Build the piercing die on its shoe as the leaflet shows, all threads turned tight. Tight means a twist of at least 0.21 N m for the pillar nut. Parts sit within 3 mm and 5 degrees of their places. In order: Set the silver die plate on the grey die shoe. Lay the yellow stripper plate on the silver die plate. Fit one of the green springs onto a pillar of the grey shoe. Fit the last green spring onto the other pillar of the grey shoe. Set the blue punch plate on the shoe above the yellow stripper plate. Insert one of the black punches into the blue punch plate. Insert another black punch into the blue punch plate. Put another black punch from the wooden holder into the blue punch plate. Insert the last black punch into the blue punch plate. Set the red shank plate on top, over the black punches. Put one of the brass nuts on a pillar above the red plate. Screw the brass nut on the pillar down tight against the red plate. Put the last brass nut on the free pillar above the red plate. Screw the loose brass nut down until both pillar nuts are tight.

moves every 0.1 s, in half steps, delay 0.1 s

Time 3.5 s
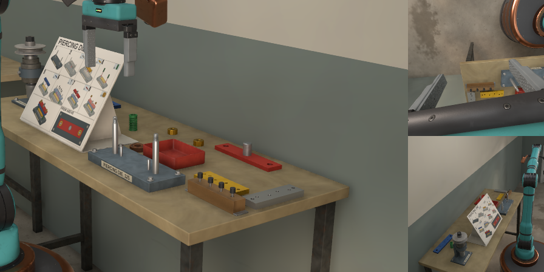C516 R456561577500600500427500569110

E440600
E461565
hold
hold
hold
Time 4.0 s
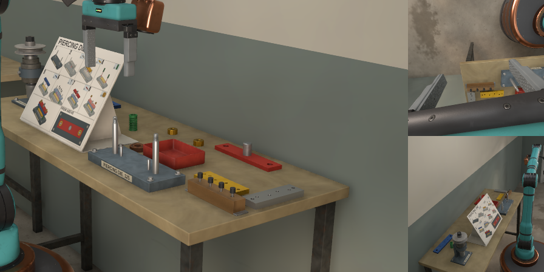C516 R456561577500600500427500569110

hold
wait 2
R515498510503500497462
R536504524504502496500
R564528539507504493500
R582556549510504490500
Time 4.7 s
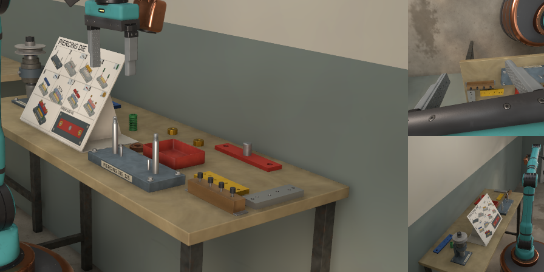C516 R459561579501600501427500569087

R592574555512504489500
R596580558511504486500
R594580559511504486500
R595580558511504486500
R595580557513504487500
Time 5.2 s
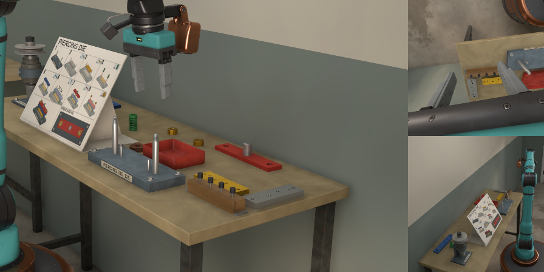C516 R479576590509599509430500571072

R595580557513506487500
R596578556512506487500
R596580558511504486500
R597580557511504485500
R596580558512504484500
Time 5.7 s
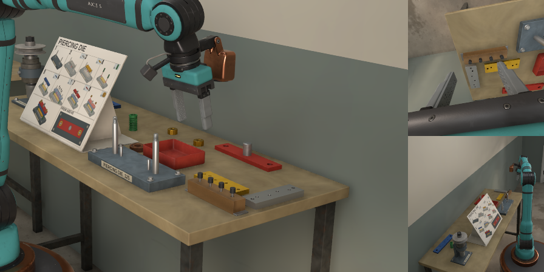C516 R501594603518597517433500574072

R596578555513506485500
R595580555512504487500
R597578556510504485500
R596578557510504485500
R595576555510506485500
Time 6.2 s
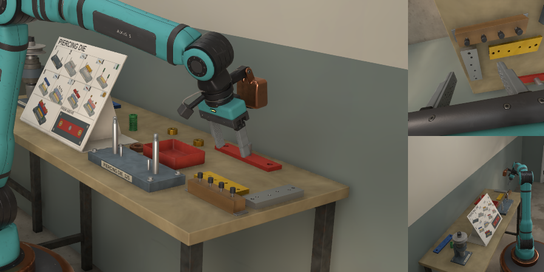C516 R523612615528593524435500576072

R591574551512506486500
R581566546510504488500
R567554539509502489500
R549538529505502491500
R533524519
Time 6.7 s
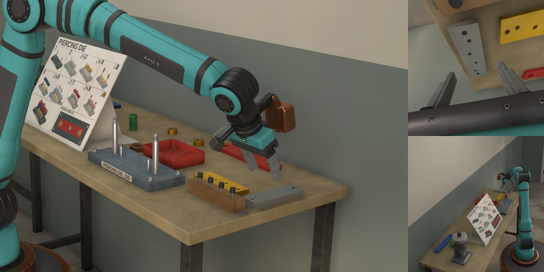C516 R542629627537588530437499578072

R515512510
R506504505501500498500
R499498502501500498500
hold
hold
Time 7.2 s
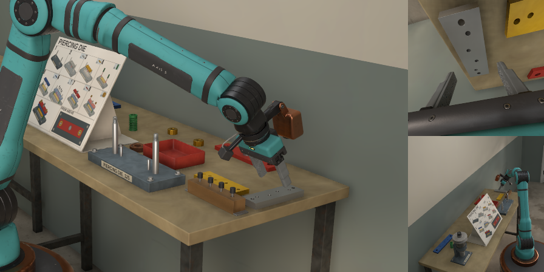C516 R547632629539587531438500579072

hold
hold
R496496499
R496494499
hold
hold
R497496500
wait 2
R498514499
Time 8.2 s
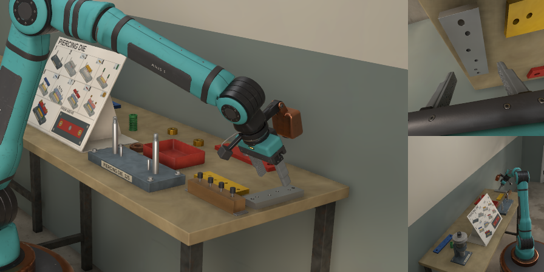C516 R546632629539587531438500579072

R498534499
R498548499
R498546499
R498536499
R498526499
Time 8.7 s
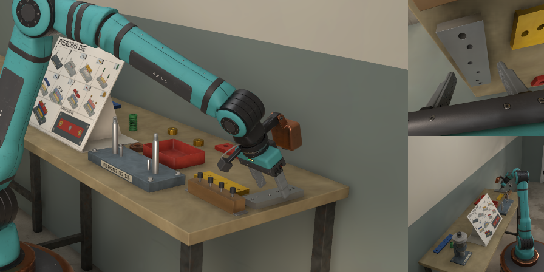C516 R546640629539587531438500579072

R498514499
hold
hold
R497496500500500500460
R497496500500500500460
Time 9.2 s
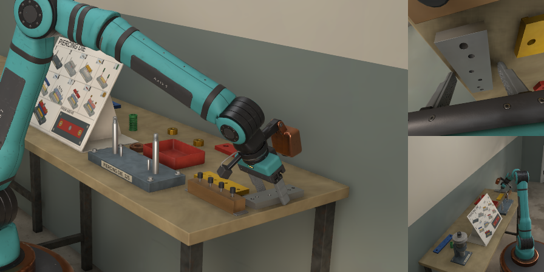C516 R547643629539587531438500579072

R497496500500500500460
R497496500500500500490
R497496500500500500490
R497496500500500500490
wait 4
R494468501501494498500
R488440506501488498500
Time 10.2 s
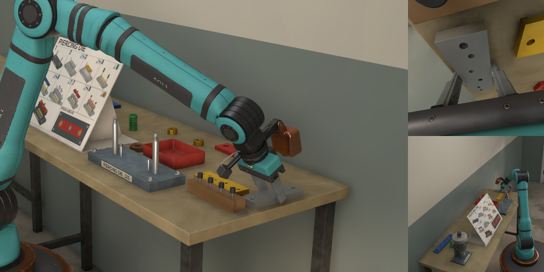C516 R546643629539587531438500579050

R462412518501476498500
R432402532500466500500
R408412546500460500500
R394422552501458499500
R388434555502458499500
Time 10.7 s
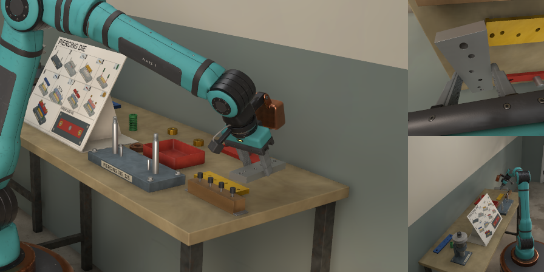C516 R535627635531587538422500563050

R386436554502458499500
R385438555500460500500
R385438557500460500500
R384438555500460500500
R384436555502458499500
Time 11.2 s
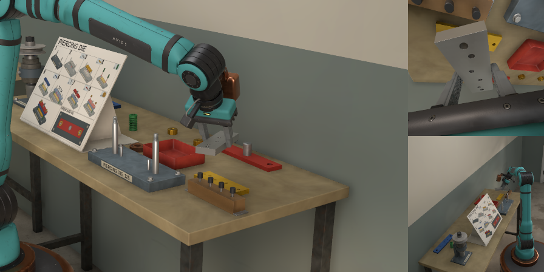C516 R510615647518587546407500536050

R384438556502458499500
R385438555502458499500
R385438555500460500500
R384438553500460502500
R386440553502458502500
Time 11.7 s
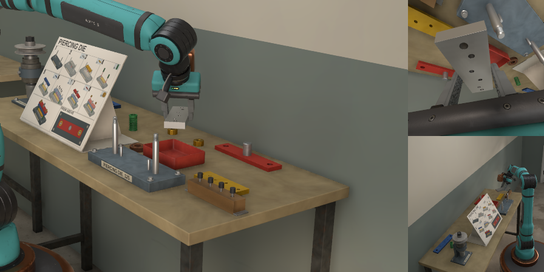C516 R485603660503587550400501505050

R387450550502456500500
R400474546502456500500
R413502539500456500500
R436542527502456502500
R455574515502456500500
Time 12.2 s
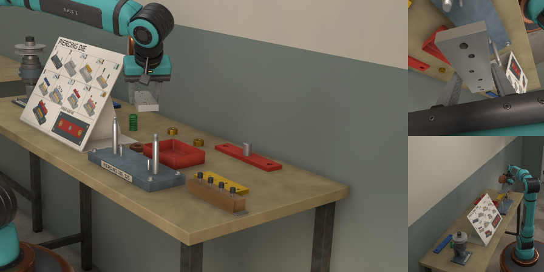C516 R464598670487587548404500472050

R473598506502456501500
R485608500500460500500
R493600497500466500500
R495584497502472501500
R497556498502480501500
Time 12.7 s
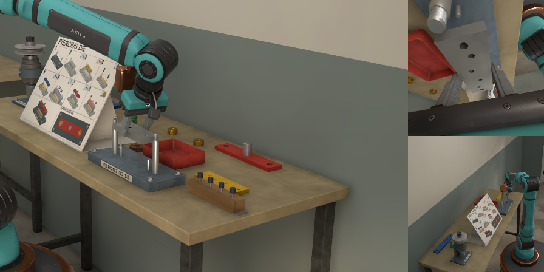C516 R459620671472587541417500444050

R497536498500486500500
R498514499
hold
R497494500
hold
R498492499502500501500
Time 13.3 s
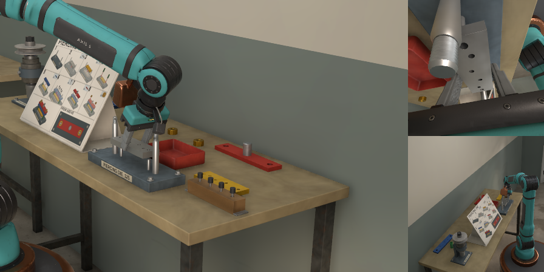C516 R459628671469587539422500438050

R498492499
hold
R498494499
R498500499
R498506499
R498512499
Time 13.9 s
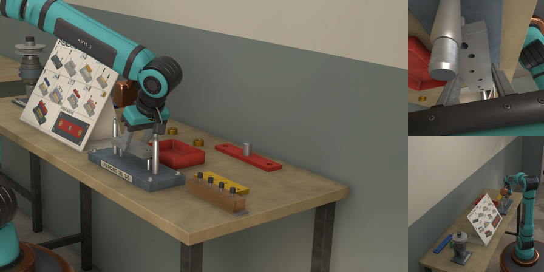C516 R459628671469586539422500438050

R498514499
R498520499
R498524499
R498524499
R498518499500500500500
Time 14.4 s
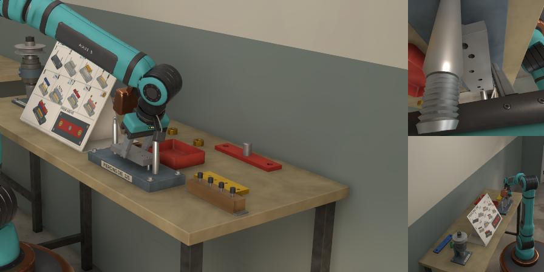C516 R459633671469587539422500438050

hold
R498498499
hold
hold
R497498500500500500510
hold
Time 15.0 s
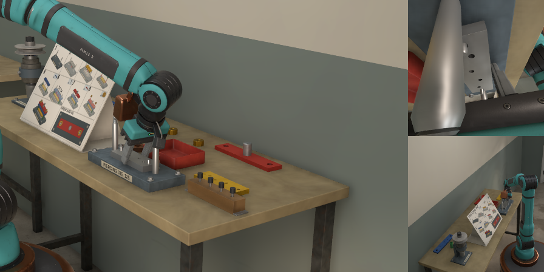C516 R459637671469587539422500438050

hold
hold
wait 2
R497472500
R500444500
R513412503500500497500
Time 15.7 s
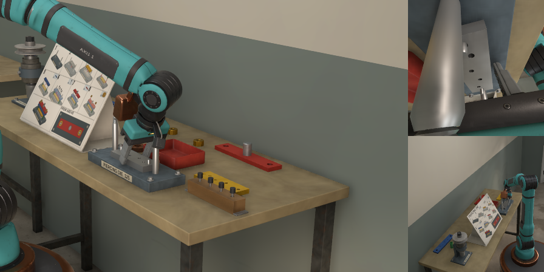C516 R459636671469587539422500438060

R532404505497500498512
R565422511497500498500
R593454515495500496500
R612492513494500495500
R616516505494500495500
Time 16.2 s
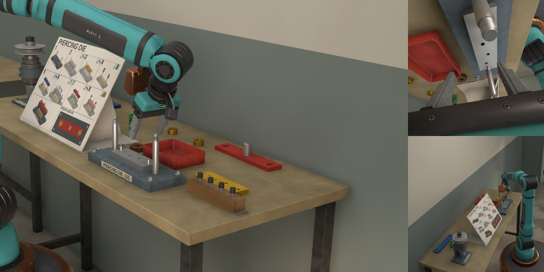C516 R468619672470588537422500438072

R615530487493500492500
R612536469493500492500
R605536448493500492500
R598534435492500494500
R590532426492500494500
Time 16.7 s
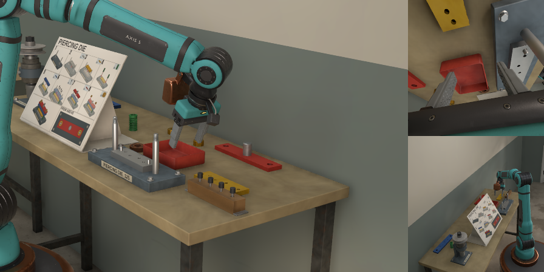C516 R494625669474591532422500438072

R580530426492500494500
R563526430495500493500
R550520440495500493500
R535512456
R522506469497500498500
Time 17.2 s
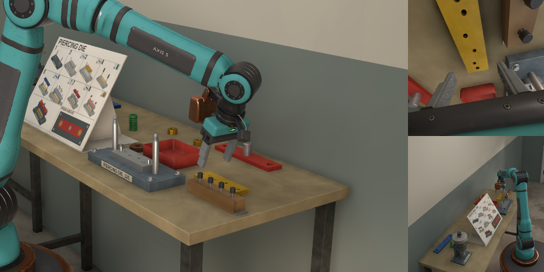C516 R511632653478593528422500438072

R511504483
hold
hold
hold
R497514500
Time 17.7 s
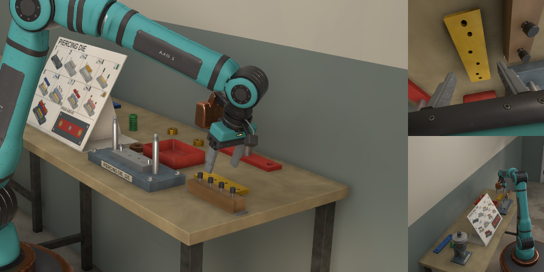C516 R515633649478594527422500438072

R498530499498500499500
R498544499
R498544499
R497534500
R497524500
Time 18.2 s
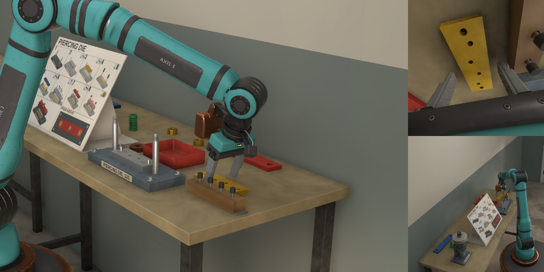C516 R515641649479594527422500438072

hold
hold
hold
R498498499500500500460
R498498499500500500460
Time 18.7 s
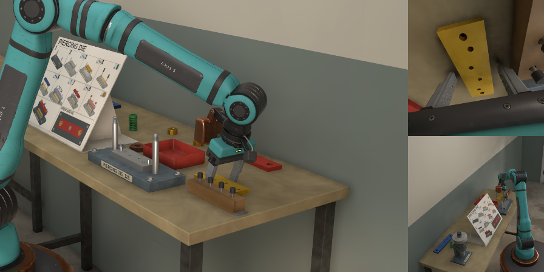C516 R515643649479594527422500438072

R498498499500500500460
R497496500500500500460
R497496500500500500490
R497496500500500500490
R497496500500500500490
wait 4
R496470502
R489440504
R467410512
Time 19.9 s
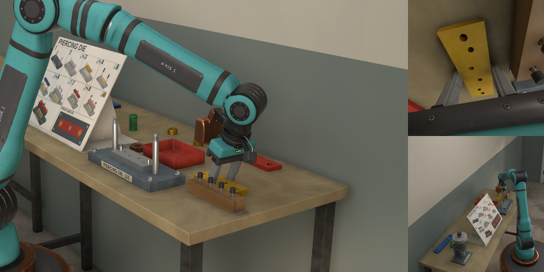C516 R515643649478594527422500438050

R443396521
R421398529
R408408534
R402418537
R398420538
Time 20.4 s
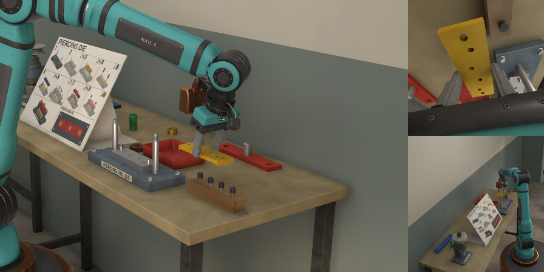C516 R503624654479594526422500438050

R398418538
R398418538
R399420537
R396422537
R393432538
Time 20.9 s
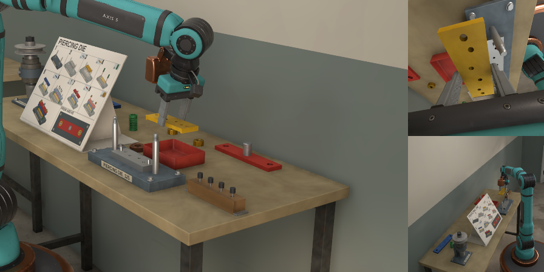C516 R481607662479594526422500438050

R393454540
R413508533
R437562524
R468602511
R486612504
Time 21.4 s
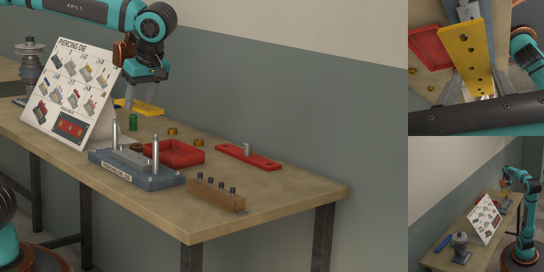C516 R460603670479594526422500438050

R496600499
R496584499
R496558499
R497536500
R498516499
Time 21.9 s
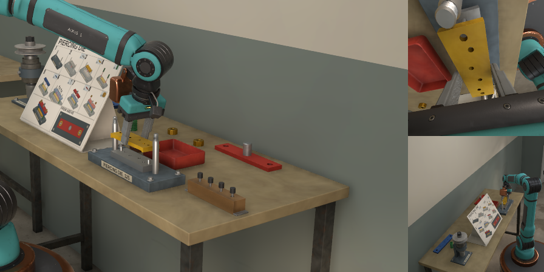C516 R459625671478594527422500438050

hold
hold
hold
R497500500
R497508500
R497514500
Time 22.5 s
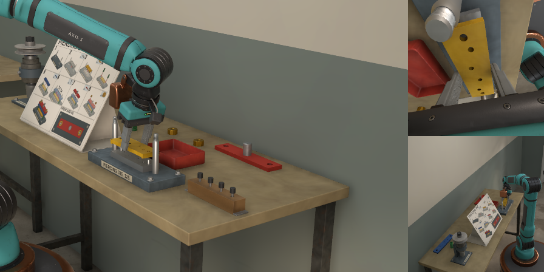C516 R459628671479594526422500438050

R498514499
R498514499
R498512499
hold
hold
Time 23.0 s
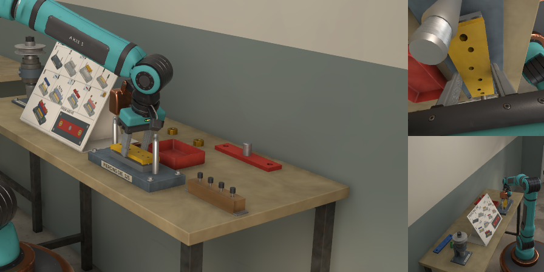C516 R459632671479594526422500438050

R497496500
hold
hold
R497498500500500500510
hold
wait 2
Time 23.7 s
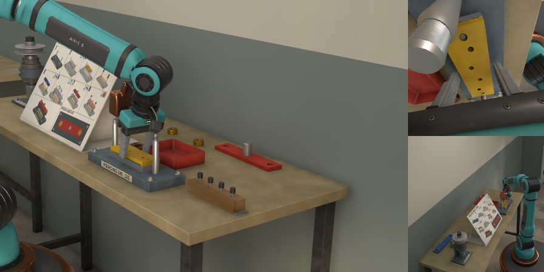C516 R459633671479594526422500438060

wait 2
R500470503501502498500
R506442512500504497489
R522428540494516495500
R539438571488526493500
R554458595484536491500
